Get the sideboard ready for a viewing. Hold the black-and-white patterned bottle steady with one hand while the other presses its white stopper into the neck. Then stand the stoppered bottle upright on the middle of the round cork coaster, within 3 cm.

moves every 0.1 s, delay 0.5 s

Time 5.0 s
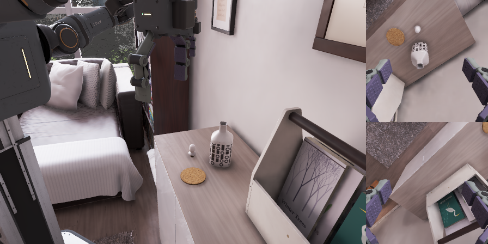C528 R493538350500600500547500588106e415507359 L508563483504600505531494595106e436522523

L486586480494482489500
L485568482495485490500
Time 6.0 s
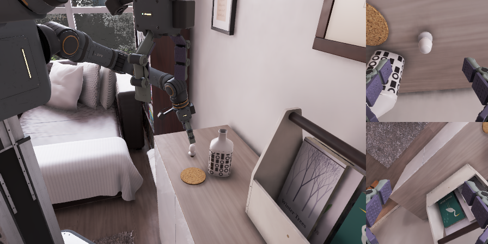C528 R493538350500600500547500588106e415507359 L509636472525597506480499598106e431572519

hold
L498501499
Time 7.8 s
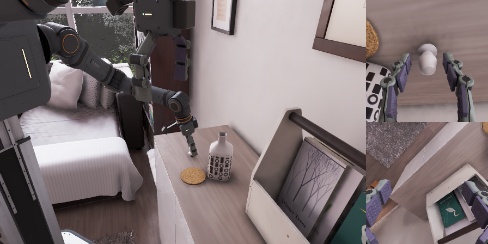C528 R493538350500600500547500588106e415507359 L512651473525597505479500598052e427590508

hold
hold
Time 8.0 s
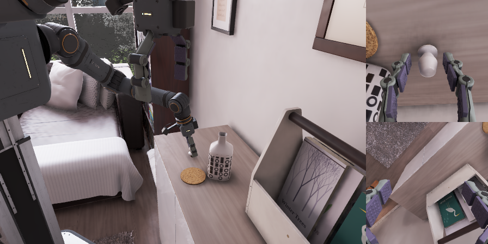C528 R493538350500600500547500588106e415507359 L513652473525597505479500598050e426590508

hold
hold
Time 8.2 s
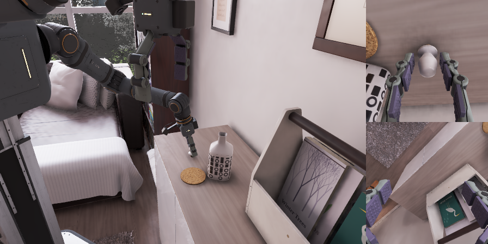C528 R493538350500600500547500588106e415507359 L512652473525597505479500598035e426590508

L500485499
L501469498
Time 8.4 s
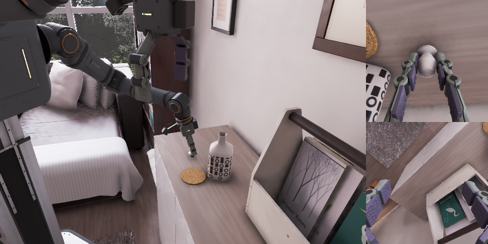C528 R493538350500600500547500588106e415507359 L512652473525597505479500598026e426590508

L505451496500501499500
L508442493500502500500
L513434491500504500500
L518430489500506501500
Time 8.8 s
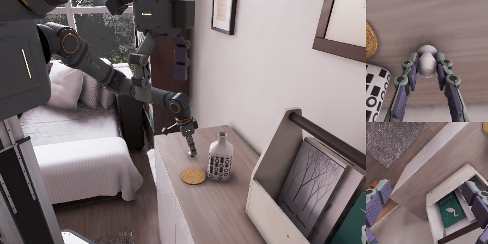C528 R493538350500600500547500588106e415507359 L512652473525597505479500598026e426590508

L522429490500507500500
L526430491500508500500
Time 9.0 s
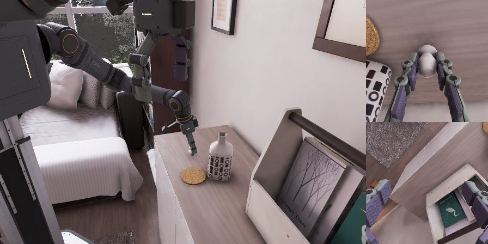C528 R493538350499600500547500588106e415507359 L513646472525597505479500598026e429585512

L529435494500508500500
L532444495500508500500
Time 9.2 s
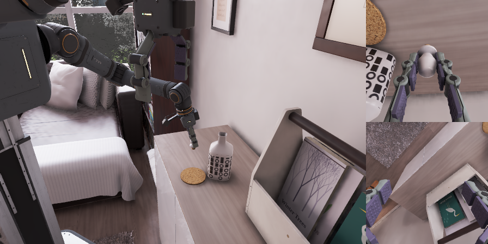C528 R493538350499600500547500588106e415507359 L514639472526596505480500598026e431583513

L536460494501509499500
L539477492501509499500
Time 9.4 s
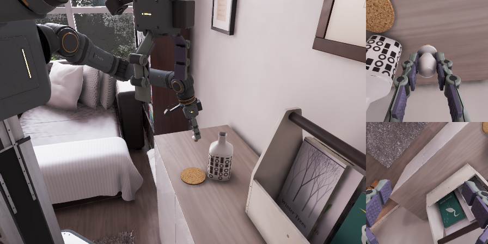C528 R493538350500600500547500588106e415507359 L517628470525597504483500599026e435578514

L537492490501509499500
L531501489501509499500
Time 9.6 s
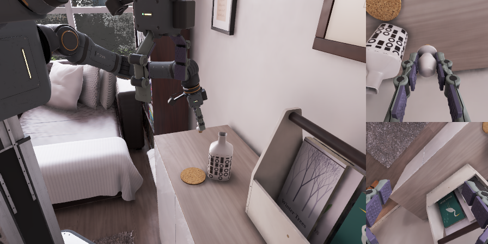C528 R493538350500600500547500588106e415507359 L521616468526597503487500599026e439576512

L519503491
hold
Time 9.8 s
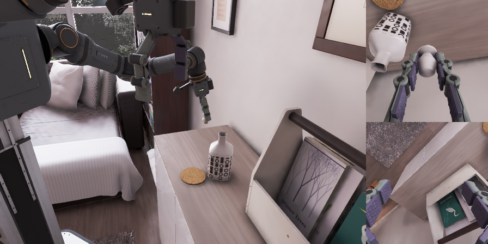C528 R493538350500600500547500588106e415507359 L528604468525597501493501600026e447578503

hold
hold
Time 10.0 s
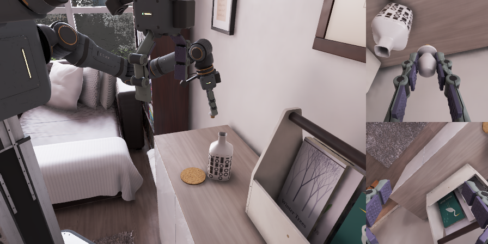C528 R493538350500600500547500588106e415507359 L533601467525597500497501600026e450579498

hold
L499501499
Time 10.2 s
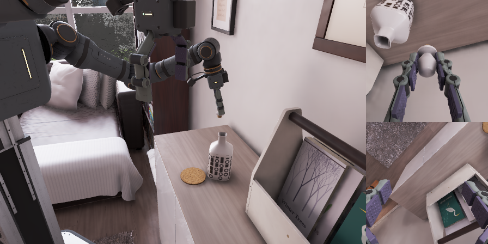C528 R493538350500600500547500588106e415507359 L540601465525597499503500600026e455580489

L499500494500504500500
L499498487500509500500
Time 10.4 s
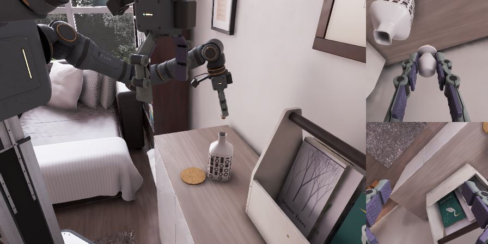C528 R494538350500600500547500588106e415507359 L542601464525597499505500600026e455580488

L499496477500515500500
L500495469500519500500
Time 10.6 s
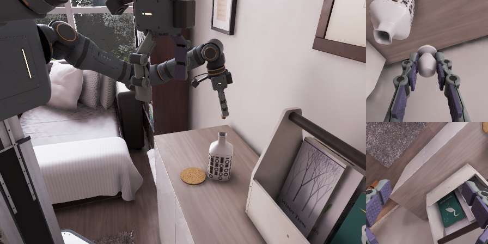C528 R493538350500600500547500588106e415507359 L541601464526597499505500600026e455581488

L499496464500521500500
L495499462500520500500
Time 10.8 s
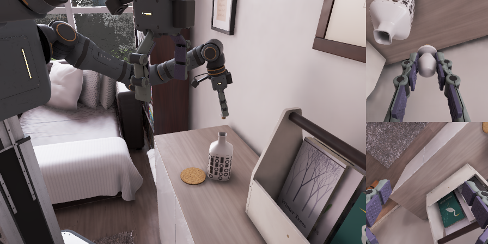C528 R493538350500600500547500588106e415507359 L542601464526597499505500600026e455581488

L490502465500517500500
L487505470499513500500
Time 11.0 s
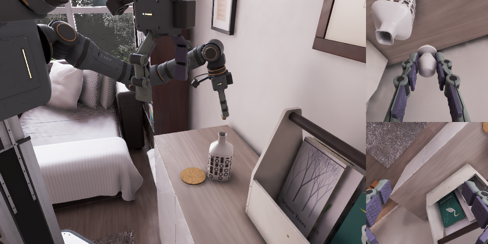C528 R493538350499600500547500588106e415507359 L542601463526597498509500600026e456581487

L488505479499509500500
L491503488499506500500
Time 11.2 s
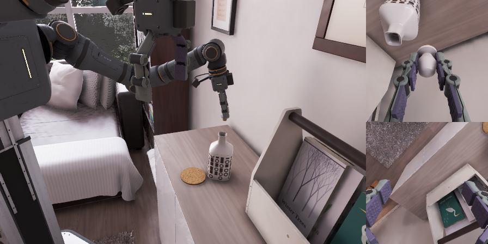C528 R493538350500600500547500588106e415507359 L542600458525597495519500598026e457581484

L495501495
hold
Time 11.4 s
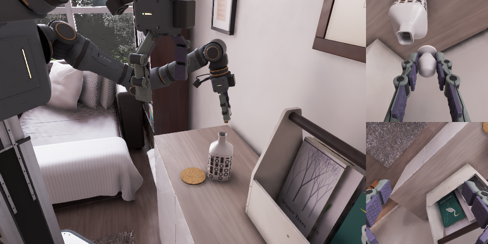C528 R493538350500600500547500588106e415507359 L542599452524597492531500595026e458582479

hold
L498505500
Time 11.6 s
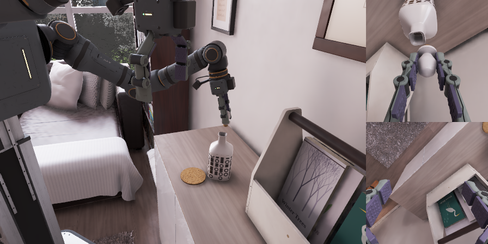C528 R493538350499600500547500588106e415507359 L540600446524597491539500592026e457584477

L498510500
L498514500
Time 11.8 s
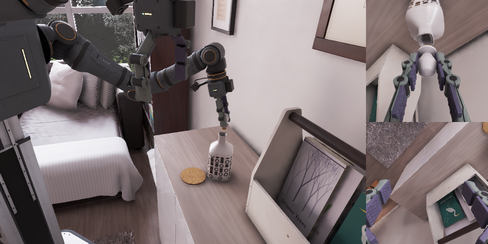C528 R493538350500600500547500588106e415507359 L538601444523597489542500591026e457585476

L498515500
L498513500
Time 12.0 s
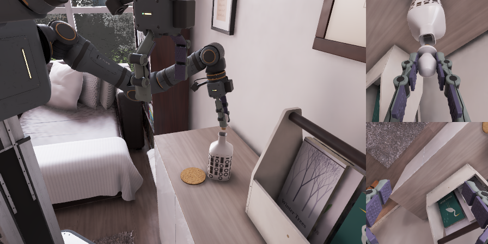C528 R493538350500600500547500588106e415507359 L538601443523597488543500590026e457585476

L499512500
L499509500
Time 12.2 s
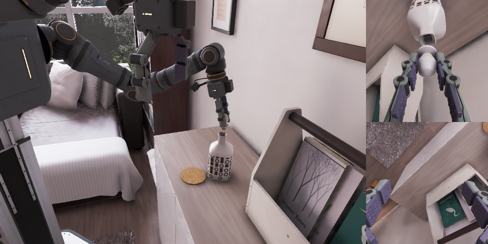C528 R493538350499600500547500588106e415507359 L538601443523597488543500590026e456585476

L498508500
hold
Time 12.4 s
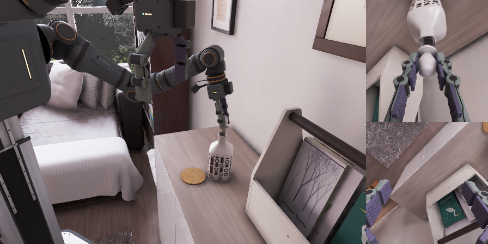C528 R493538350499600500547500588106e415507359 L538603443523597488543500590026e456586476

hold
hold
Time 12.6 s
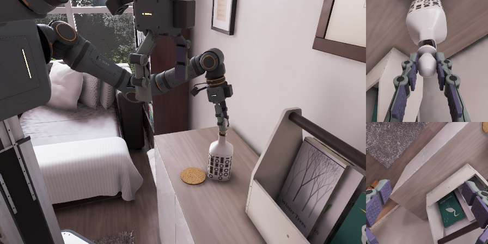C528 R493538350500600500547500588106e415507359 L538606443523597488543500590026e455587476

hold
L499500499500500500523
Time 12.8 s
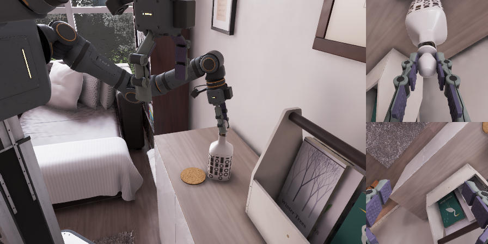C528 R493538350500600500547500588106e415507359 L538607443523597488543500590026e455587476

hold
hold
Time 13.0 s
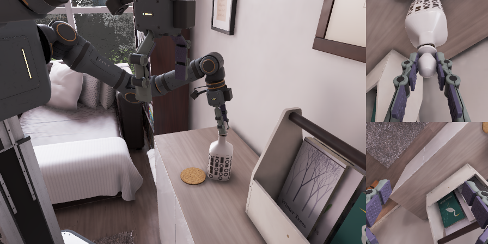C528 R493538350500600500547500588106e415507359 L538608443523597489543500590026e454587477

hold
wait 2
L493500502500498497523
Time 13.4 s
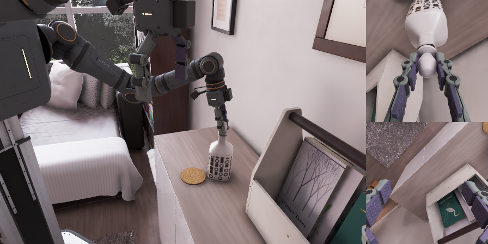C528 R493538350500600500547500588106e415507359 L538608443523597488543500590026e454587477

L483500505498495493500
L475508506495492487530
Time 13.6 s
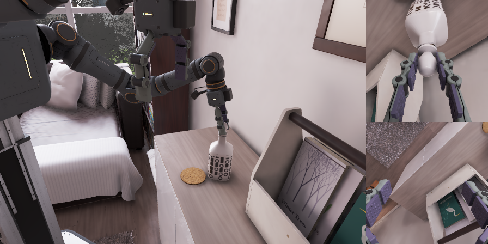C528 R493538350499600500547500588106e415507359 L538608443523597488543501590039e454587476

L471523504492489480500
L471539500490487474519
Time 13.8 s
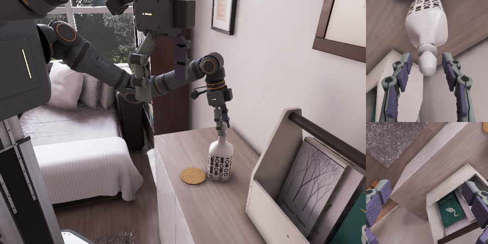C528 R493538350500600500547500588106e415507359 L538608443523597488543501590049e454587476

L471551498489488469500
L472553498489491467516
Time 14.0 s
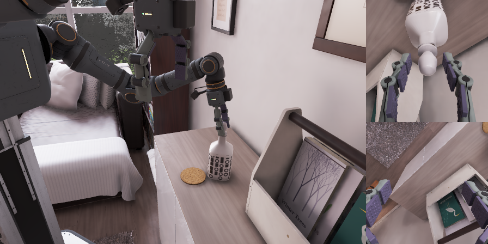C528 R493538350499600500547500588106e415507359 L538608443523597488543500590055e454588477

L474549500490495467500
L477541502491498469500
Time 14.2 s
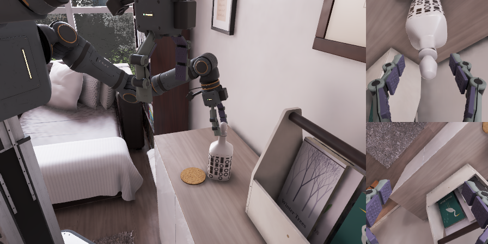C528 R493538350499600500547500588106e415507359 L535609444530595488539499592079e450590484

L482533505493500474500
L486525507494501479500
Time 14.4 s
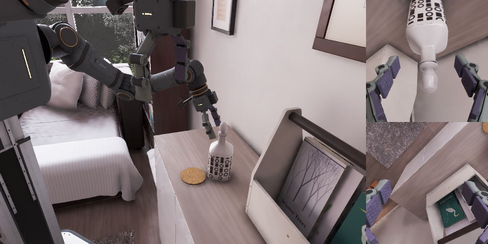C528 R493538350499600500547500588106e415507359 L529616445548587487529498596094e434593499

L490519507496501484500
L493513505497501489500
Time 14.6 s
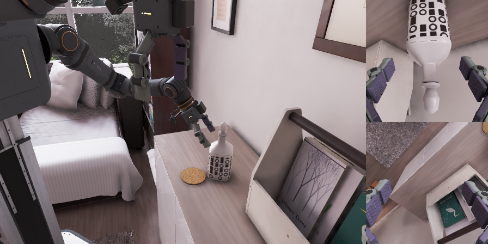C528 R493538350499600500547500588106e415507359 L525625445564575485524499597105e423594506

hold
hold
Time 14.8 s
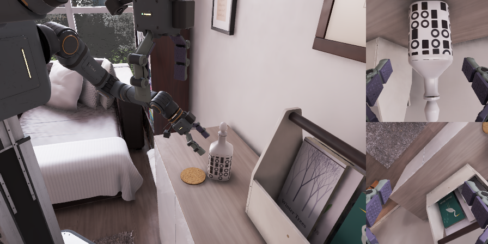C528 R493538350499600500547500588106e415507359 L523630445574565484522499598105e417595507

L499502500500500499500
hold
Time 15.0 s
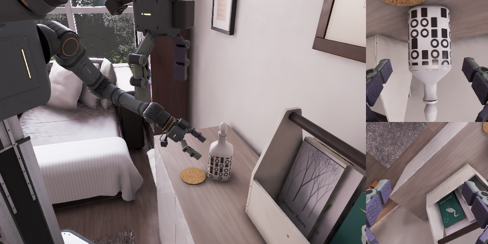C528 R493538350499600500547500588106e415507359 L520636447583552481523500597105e408597508

hold
L511506497
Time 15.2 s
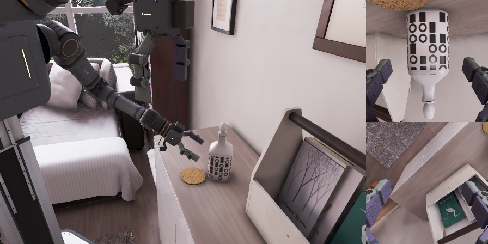C528 R493538350499600500547500588106e415507359 L519638448586547479523500597105e405598507

L524511493
L536513490
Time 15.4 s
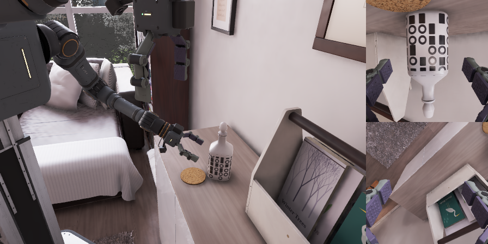C528 R493538350499600500547500588106e415507359 L519638448586546479523500597105e405598507

L540512489
L538508490
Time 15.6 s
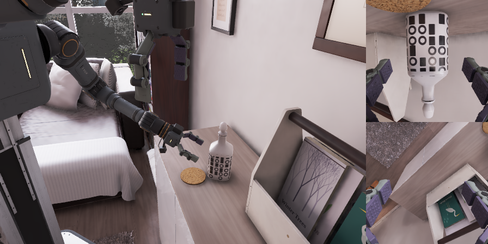C528 R493538350500600500547500588106e415507359 L519638448586546479523500597105e405598507

L534505491
L527501493
